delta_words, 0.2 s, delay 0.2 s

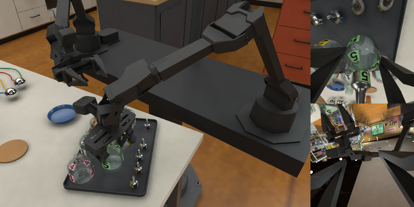R -172 358 620, 72 0 -69, 69 1 72, 66. L -120 501 466, -16 98 11, -54 1 -84, 64. Camera 564, 0 59 81, 100 0 0

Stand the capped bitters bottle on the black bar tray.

R right 0 L down 12 tipleft 1 close 6
